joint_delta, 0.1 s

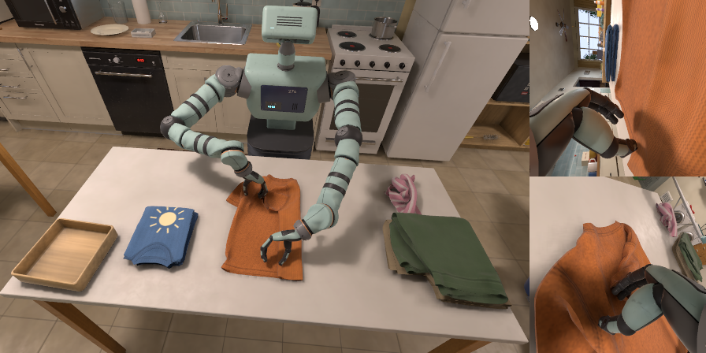R joints 68 52 -56 108 107 -81 -14, 474 -89 848, 16 -14 -98, -14 98 -17, 36, tips 12 15 104, 18 64 105, 4 64 105. L joints 96 22 -113 32 9 39 33, 737 2 847, 61 -24 -75, 10 97 -23, 36, tips 12 -15 104, 18 -63 105, 3 -64 105. Torso joints 188. Base. Camera 1162 -9 1610, -72 -4 -70, -8 100 2

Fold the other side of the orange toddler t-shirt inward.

R505505502504508496503501t500500500m500500500 L511519504538504480504501t500500500i500500500m500500500
